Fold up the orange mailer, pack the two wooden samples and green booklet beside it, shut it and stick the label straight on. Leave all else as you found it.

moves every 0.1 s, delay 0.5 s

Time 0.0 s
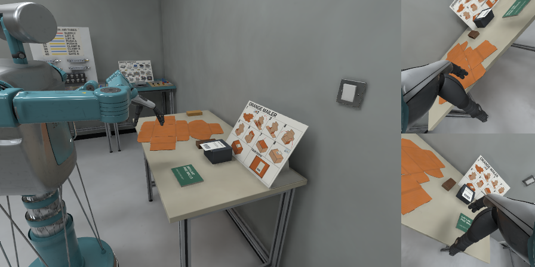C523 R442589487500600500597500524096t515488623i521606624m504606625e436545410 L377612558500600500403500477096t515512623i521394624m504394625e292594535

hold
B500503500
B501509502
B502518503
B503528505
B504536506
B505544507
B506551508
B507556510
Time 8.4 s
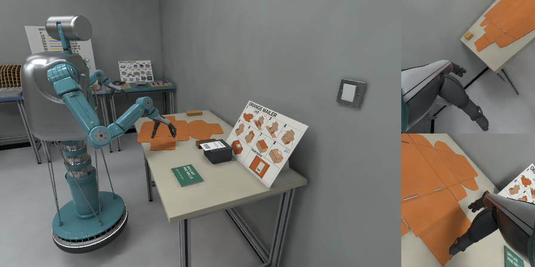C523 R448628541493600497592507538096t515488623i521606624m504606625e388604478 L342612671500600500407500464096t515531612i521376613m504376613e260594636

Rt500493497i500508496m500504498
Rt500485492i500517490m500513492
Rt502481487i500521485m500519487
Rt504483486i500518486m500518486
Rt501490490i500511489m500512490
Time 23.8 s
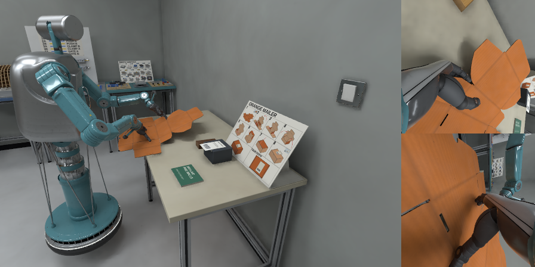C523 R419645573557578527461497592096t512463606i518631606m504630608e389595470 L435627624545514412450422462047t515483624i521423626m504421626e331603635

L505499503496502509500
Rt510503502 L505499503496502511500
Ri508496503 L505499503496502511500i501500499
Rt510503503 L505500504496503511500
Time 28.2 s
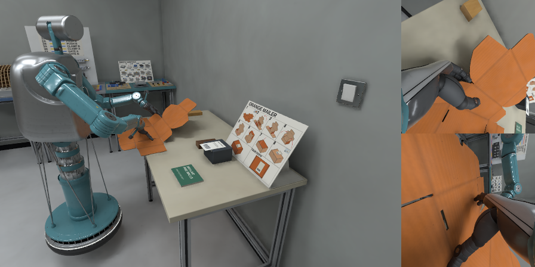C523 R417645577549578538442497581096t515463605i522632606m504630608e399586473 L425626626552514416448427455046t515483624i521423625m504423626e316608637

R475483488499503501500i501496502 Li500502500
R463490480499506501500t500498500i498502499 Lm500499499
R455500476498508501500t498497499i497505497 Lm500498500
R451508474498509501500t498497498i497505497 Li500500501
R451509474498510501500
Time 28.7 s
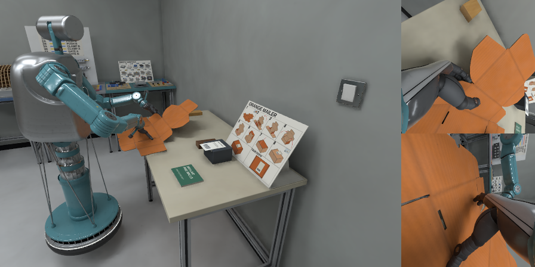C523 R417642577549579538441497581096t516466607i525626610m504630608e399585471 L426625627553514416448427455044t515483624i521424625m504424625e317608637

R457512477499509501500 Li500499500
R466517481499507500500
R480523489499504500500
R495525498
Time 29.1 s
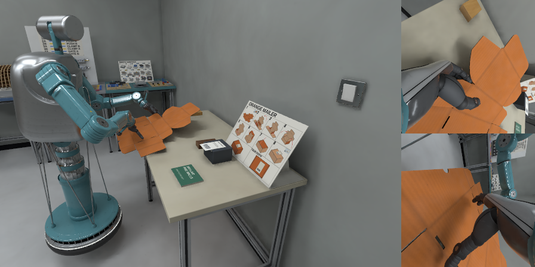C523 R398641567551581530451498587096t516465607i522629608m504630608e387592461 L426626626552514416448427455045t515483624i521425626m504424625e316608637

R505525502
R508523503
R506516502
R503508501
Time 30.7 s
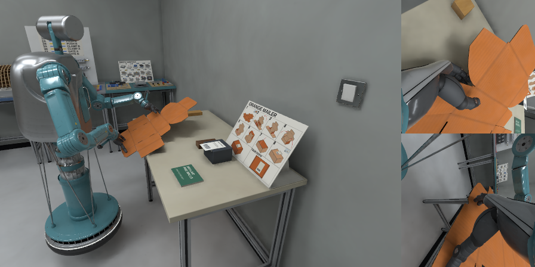C523 R386657559553582524460499592096t515463606i522630607m504630608e371600457 L428624622546514412440432458045t515483624i521424626m504423625e320607636

R533475511
R543480516502500499500i500501500
R549482519502500499500
R549484519502500499500
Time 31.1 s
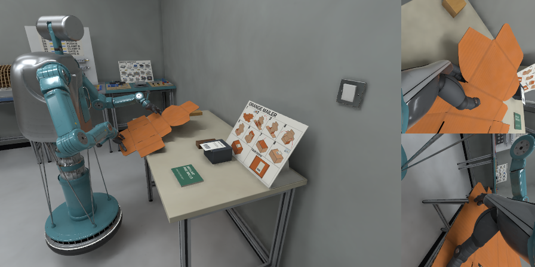C523 R385652558553582524460499592096t514464606i521630607m504630608e373598455 L429624621543514411438433459045t515483624i521423626m504423625e321607636

R544491517502500498500
R536499514
R521510508501500499500
R508518503
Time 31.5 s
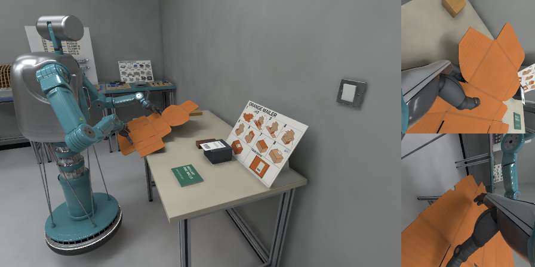C523 R400642564554580526459498591096t515464606i521630607m504630608e385593460 L429624621544514411438433459045t515483624i521423626m504423625e321607636

R500521500 Li500500499
R499519500
R499515499
Rt504500501i503499500 Li500502500
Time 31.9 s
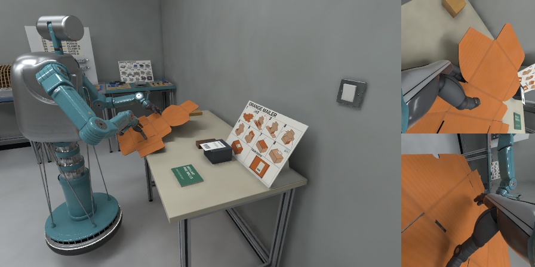C523 R417639570555579527459497591096t515464606i521630607m504630608e392590466 L429624621544514411438433459045t515483624i521423626m504423625e321607636

Rt506501502
Rt507501502i505498501 Li500503500
Rt508501502i506498502 Li500504500
Rt509501502 L499498499501500498500
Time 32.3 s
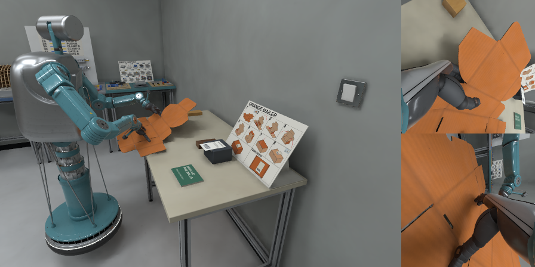C523 R418645571556578528459497591096t511463605i518631606m504630608e391592467 L429624621544514411438433459047t515483624i521421625m504423625e321607636

Rt509501502i507497503 L496496498502501495500i501505500
Rt510501502i507497503 L492494497504503491500m499501500
Ri507497503 L489493496506504488500
Rt510501502 L487493495508504486500
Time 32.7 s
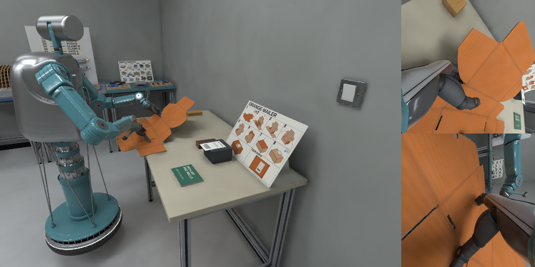C523 R418646571556578528459497591096t511463605i518631605m504630608e391592468 L429624621544514411438433459047t515483624i521421625m504423625e321607636

Ri506496503 L485493494508504485500i500504500
L483495493508505485500i500504500
Rt509501501 L482496493509505486500
Ri504496503 L482498492509505487500m501501499
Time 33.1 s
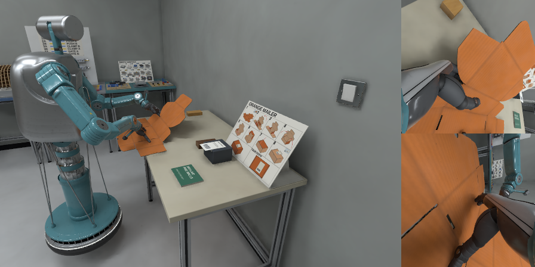C523 R418645571556578528459497591096t513463606i520631606m504630608e391592468 L426622620542514410430443458046t515483624i521422625m504423625e317608636

Rt509502501 L482499492509505487500
Rt510502501i504495504 L481500492509506487500m501501500
Ri503495504 L481500492509506487500
L481501492510505486500
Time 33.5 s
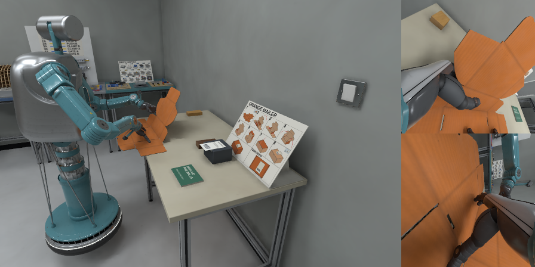C523 R418645571556578528459497591096t514463606i522631606m504630608e391592468 L419620617540516410417465457046t515483624i521423626m503423625e308611634

L481503493510505486500
L482505493509506487500
Rt510503502 L482508493509506487500i500502500
Ri503495503 L482510493510506487500
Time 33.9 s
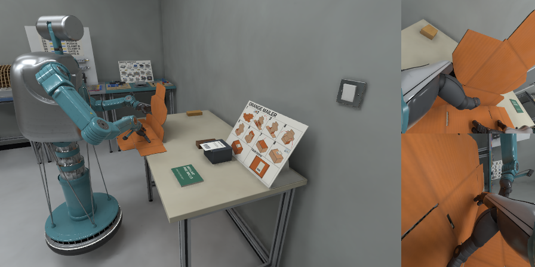C523 R418645571556578529458496591096t515463605i522631607m504630608e392591468 L412619614537521409410484460045t515483624i521424626m504423625e300612632

Ri503494504 L481513493510506488500m499503499
L483512494509506490500i499503499m499504499
L486512495507505492500m499506499
Rt509502501i503494504 L492507497504503495500
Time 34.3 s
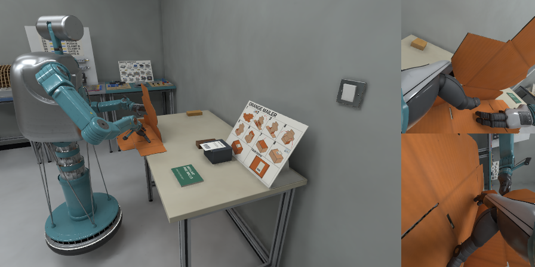C523 R418645571555578529458496591096t515463606i522631607m504630608e392591467 L403621611535527410406511467046t515483624i522424626m505421626e294613629

Li499501500m500504499
Ri502494504 Li500499500m500504499
Ri501494504 L500501500i500498500
Rt508502501 L502499501499500502500
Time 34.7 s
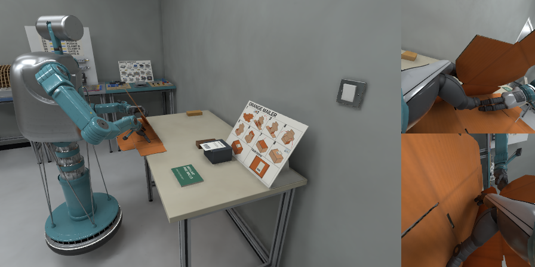C523 R418645571555578529458496590096t515463606i522630607m504630608e392591467 L397625609533533411407529476046t515483624i521424625m504422625e291614625

L506496502497498505500
Rt508502500 L511493504494496508500
L515491505491495510500
Rt507502500 L517490506490494512500
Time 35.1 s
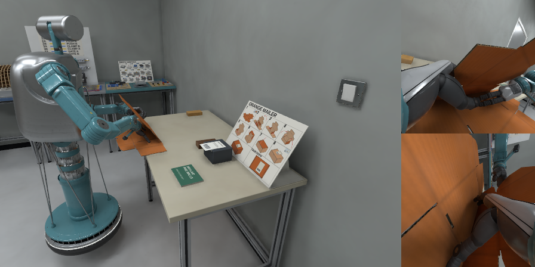C523 R418645571555578529458496590096t516463606i522630607m504630608e392591468 L395626608533534412408532478045t515484624i521425625m504423625e290614625

Rt507501500i501494504 L519490507491494513500
L519492507491494513500
Rt506501500 L519494508490494513500m501501500
L515500511494496513500m501500500
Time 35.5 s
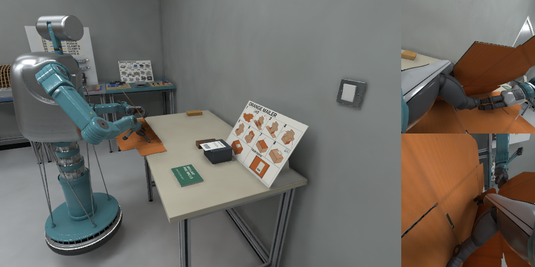C523 R418645571555578529457497590096t515464606i522630607m504630608e392591468 L399623609533530411406521472045t515483624i521424625m504425625e292613627

L508509518500498512500
L499518524507500510500
Rt507500500 L491524527512502507500m500500501
L486526524515503506500m500499500
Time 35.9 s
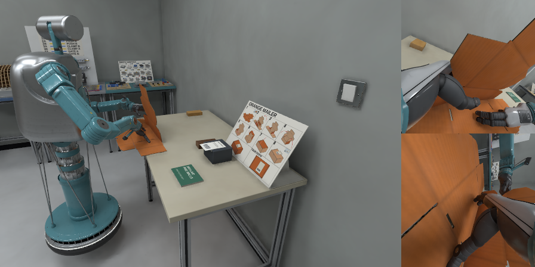C523 R418645571555578529457497590096t515463605i521630607m504630608e392591468 L407619612536524410407498463044t515483624i521424625m504425625e297612632

Rt506500500i501494504 L483524520516503505500
L481517507517501503500
L478507490516497502500
Ri501495503 L481499472514494500500
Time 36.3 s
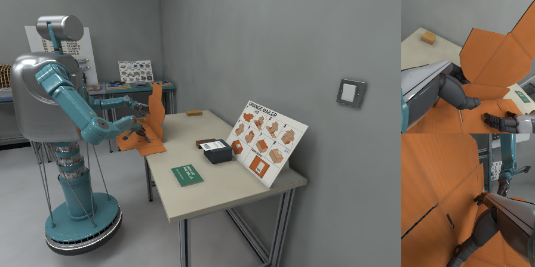C523 R418645571555578529458496590096t515463605i521630607m504630608e392591468 L407626621532535412409488462045t515483624i521423625m505425625e299609639

L488495460512492498500i501501500e477513463
Rt506501500 L502493456508490497500i501502500e492520446
L518493457504487498500i501503500e509521438
L527496465501486499500i500502501e520515448
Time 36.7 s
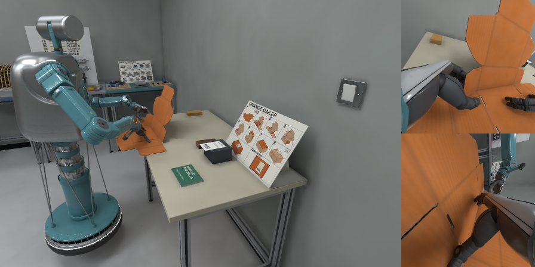C523 R418646571555578529458496590096t514463605i521629607m504630608e392591467 L399634625530556423409492459046t515483624i521422625m505424625e291607642

Ri502495504 L528499475500488500500e523508464
L518499484500493500500e515503483
L503496490500497500500e501500500
L487492493e487498511
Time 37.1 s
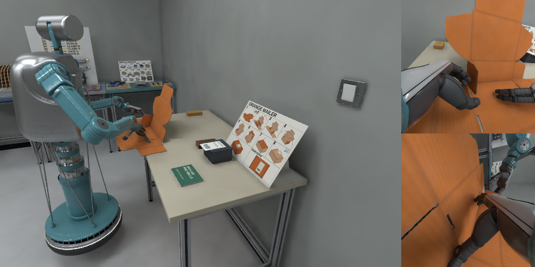C523 R418646571555578529458496591096t514463605i520630607m504630608e392591468 L401631607544564437418501443045t515483624i522424625m505424625e287614623

Ri503495504 L476488492e477497508
R500505498 L474487491e476497501
R500500498i503495503 L480490492i500499499
R500496498 L488494496
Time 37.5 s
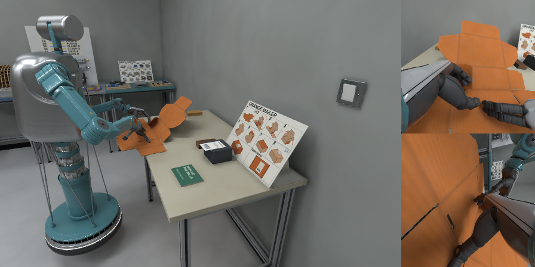C523 R418646571555578529458496591096t514463605i520630607m504630608e391591468 L405630601550564442423501436045t515483624i521424626m505424625e292616614

R501492498i502496502
R500492499i501499501
R500495500t498499499i499503498
Rt497499500i498504498
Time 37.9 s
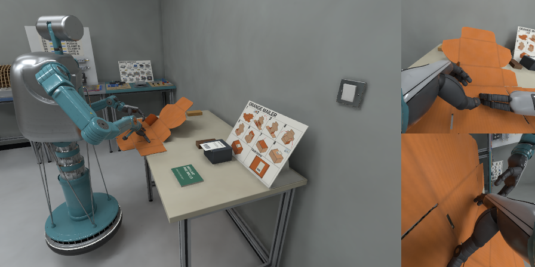C523 R418645571555578529458497591096t515464605i522629608m504630608e392591467 L397625598550564442423501436045t515483624i521424626m505424625e283615615

Rt497499500i498504498
hold
Rt499502503i499496503m500497503 L499500499
R501500500499500502500t499508507i500490507m500491507 L495501498502501498500
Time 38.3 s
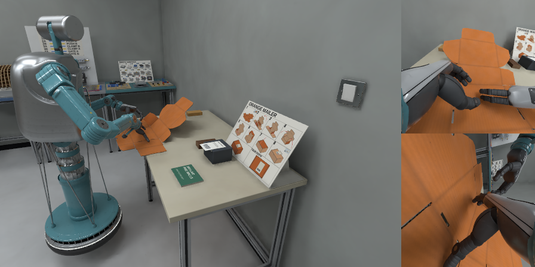C523 R418642571555578528459497591096t518464606i523627609m504630608e392591467 L395625598550564442423501436045t515483624i521423625m505424625e282615615

R501499500498500504500t499512510i500486511m500487510 L490501497505503495500
R502497500497499508500t500511508i500488509m500487509 L485502496509505491500
R503496499495499511500t500508505i500488508m500488508 L480502494512507489500
R505496499494499512500t500505503m500488507 L478502493513508488500
R505496500494499512500t500504502i500493504m500495503e518482510 L478502493513508488500
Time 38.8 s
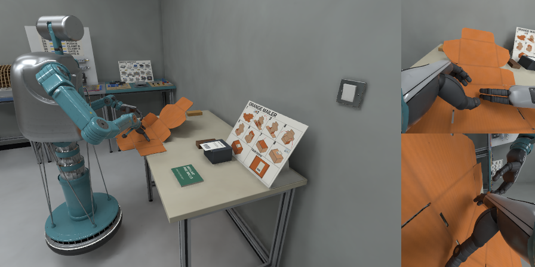C523 R418642571555579528459497591096t516465608i521627609m504629610e392590467 L395625598550564442423501436045t515483624i521423625m505424625e281614615

R505496500494498512500t500504502i500495503m500495503 L478503493513508488500
R505495500494498513500t500506503m500498501 L478503493513508488500
R504496500495499513500t500502501i500496501 L478503493513507488500
R503496500495499511500t500512503i500489503m500494501 L478503494513507488500
